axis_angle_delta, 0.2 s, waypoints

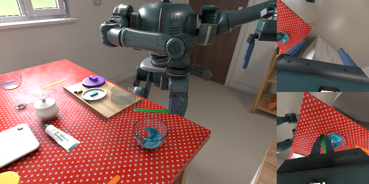R 506 102 867, 1 0 -100, 98 18 1, 16. L 445 354 1021, 0 0 -100, 0 100 0, 110. Base. Camera 983 105 1196, -84 -21 -50, -25 97 0

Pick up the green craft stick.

right position: 0.0 0.1 -1.1; rotation: 0.07 0.58 -0.81 0.5; gripper: 0.0
left position: 0.0 0.0 -0.1
base: 0.0 0.0 0.0
